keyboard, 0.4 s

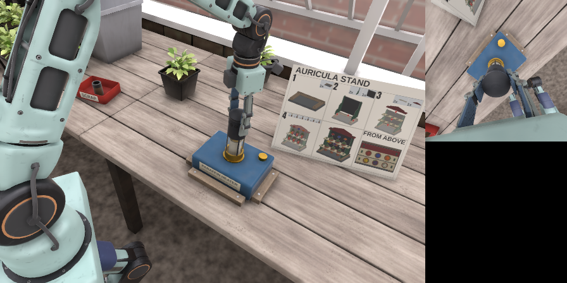R 96 490 610, 1 100 -1, 38 -1 -92, 56. Base. Camera 697, 3 68 73, 100 -5 0

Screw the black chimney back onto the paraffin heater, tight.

> f1 w1 e46 x16
